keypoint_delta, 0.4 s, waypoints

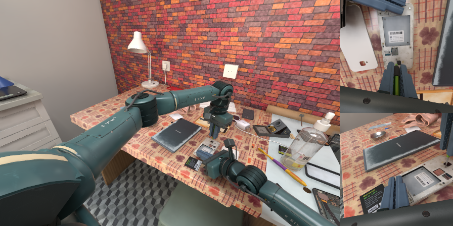R 124 432 409, -50 35 79, 85 0 53, 1. L 194 397 487, 1 100 0, -57 0 82, 11. Base. Head 35 30. Camera 455, 0 51 86, 100 0 0

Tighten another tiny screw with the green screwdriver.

R499503500505499503498498498 L499507501505500489493500507 B500501500 E498500
